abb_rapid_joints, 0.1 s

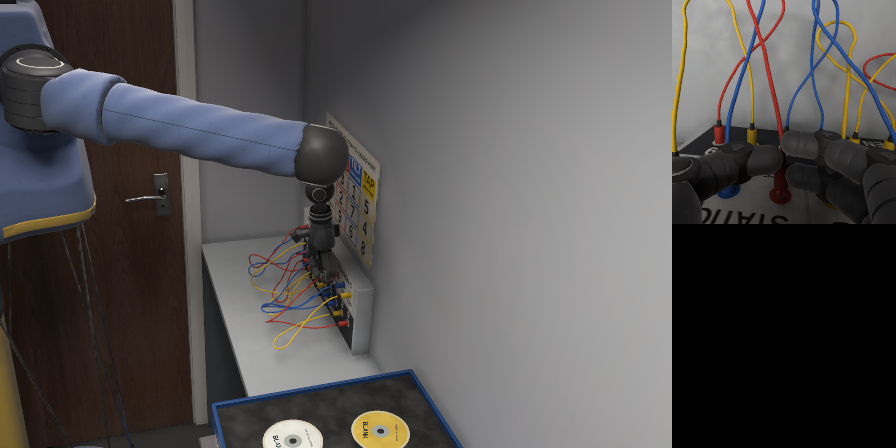R joints 84 42 -108 103 -71 -14 70, 722 -259 164, 6 -6 -100, 17 98 -5, 0, tips 0 -13 159, 15 7 159, -15 13 161. Torso joints 946. Base. Camera -64 -1661 1144, 45 77 -45, 88 -48 6
MoveAbsJ [84.3,41.9,-108.3,103.2,-70.7,-14.0,70.2], vmax, fine, tool0;
g_MoveTo 0.0;
Set_thumb [0.0,-12.7,158.6];
Set_index [15.2,6.5,159.2];
Set_middle [-15.2,12.7,160.7];
Set_torso [946.2];
Set_base [0.0,0.0,0.0];

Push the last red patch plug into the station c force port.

MoveAbsJ [84.3,41.3,-108.1,101.2,-70.6,-13.5,69.3], vmax, fine, tool0;
Set_thumb [0.0,-10.2,157.5];
Set_index [15.2,6.4,159.4];
Set_middle [-15.2,8.2,159.3];
Set_base [0.1,0.0,0.0];
